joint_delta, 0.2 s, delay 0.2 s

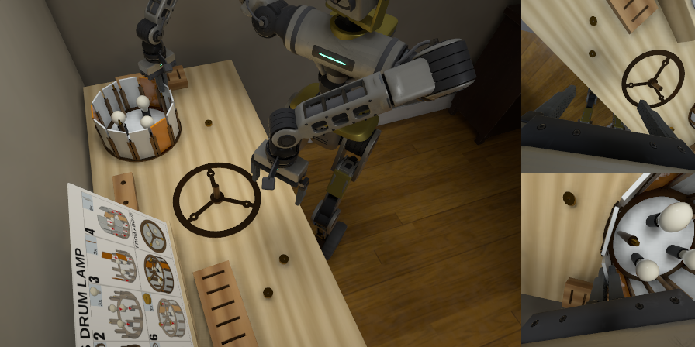R joints 13 120 -55 112 -69 46 92, 240 -523 125, 0 1 -100, 99 -13 0, 5. L joints 132 8 -135 93 -43 61 -126, 441 49 247, 0 0 -100, 0 -100 0, 110. Torso joints 461. Base. Camera 874 255 969, -50 -29 -81, -55 84 4

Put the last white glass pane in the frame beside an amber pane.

R496494499499494494503495 L500500500499500500500500 B500500500
